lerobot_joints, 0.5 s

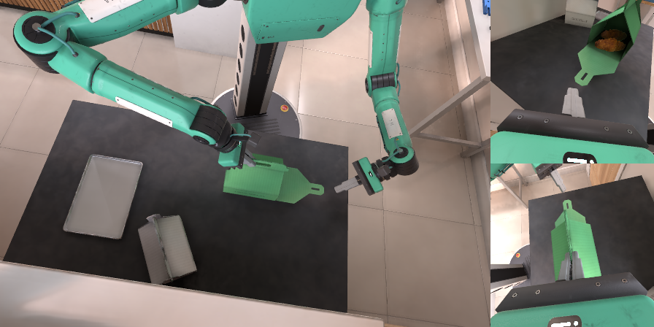R joints 88 68 -103 127 -91 44 -15, 482 -201 201, 20 54 -82, 94 -35 0, 2. L joints 19 19 -18 96 -108 78 -60, 579 86 80, 12 -82 -56, -99 -13 -1, 0. Torso joints 677. Base. Camera 767 -351 961, -34 16 -93, 20 97 9
{"right_j1.pos": 88.1, "right_j2.pos": 68.4, "right_j3.pos": -102.7, "right_j4.pos": 126.8, "right_j5.pos": -90.9, "right_j6.pos": 44.4, "right_j7.pos": -14.6, "right_grip.pos": 2, "left_j1.pos": 19.0, "left_j2.pos": 18.6, "left_j3.pos": -18.2, "left_j4.pos": 95.7, "left_j5.pos": -107.5, "left_j6.pos": 78.1, "left_j7.pos": -60.0, "left_grip.pos": 0, "t1.pos": 677.3, "forward.pos": 0.0, "left.pos": 0.0, "turn_left.pos": 0.0}

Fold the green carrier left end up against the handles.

{"right_j1.pos": 88.1, "right_j2.pos": 68.4, "right_j3.pos": -102.7, "right_j4.pos": 126.8, "right_j5.pos": -90.9, "right_j6.pos": 44.4, "right_j7.pos": -14.5, "right_grip.pos": 0, "left_j1.pos": 14.7, "left_j2.pos": 15.7, "left_j3.pos": -16.8, "left_j4.pos": 92.0, "left_j5.pos": -108.7, "left_j6.pos": 70.0, "left_j7.pos": -63.0, "left_grip.pos": 0, "t1.pos": 676.6, "forward.pos": 0.1, "left.pos": -0.2, "turn_left.pos": 0.0}
